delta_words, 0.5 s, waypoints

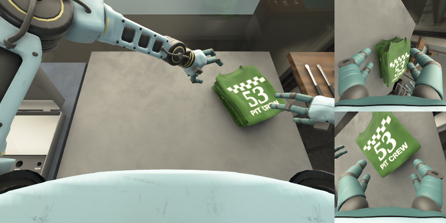R 393 465 235, -27 82 50, 87 43 -24, 98, tips 18 -57 132, 19 56 131, -19 57 132, -19 -56 131. L 154 487 415, 66 69 29, 64 -72 27, 81, tips 19 49 131, 19 -48 132, -19 -48 131, -19 48 131. Base. Head 0 64. Camera 633, 0 90 43, 100 0 0

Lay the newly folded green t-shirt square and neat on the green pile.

R left 11 up 2 away 25 tipnear 8 ccw 14 tipright 14 open 9t500496500i500505500m500505500r500495500 L right 0 tipaway 0i500500500m500499500r500500500 B500501500
